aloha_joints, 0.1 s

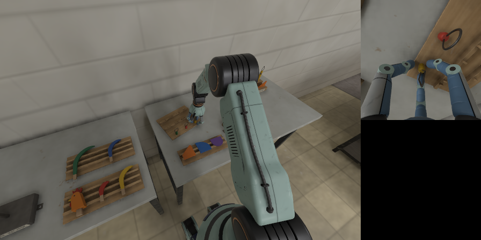R joints 15 46 86 3 40 -29, 535 -145 25, 1 0 -100, 98 22 1, 30, tips 0 -23 147, 20 11 147, -20 11 146. Torso joints 274. Base. Camera 43 179 720, 59 -26 -76, -40 -91 0
[0.253, 0.795, 1.503, 0.053, 0.700, -0.512, 0.21, 0.000, -0.023, 0.147, 0.020, 0.011, 0.147, -0.020, 0.011, 0.146, 0.274, 0.000, 0.000, 0.000]

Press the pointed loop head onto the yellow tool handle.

[0.253, 0.795, 1.503, 0.053, 0.700, -0.512, 0.14, 0.000, -0.018, 0.147, 0.015, 0.009, 0.147, -0.016, 0.009, 0.146, 0.275, 0.000, 0.000, 0.000]
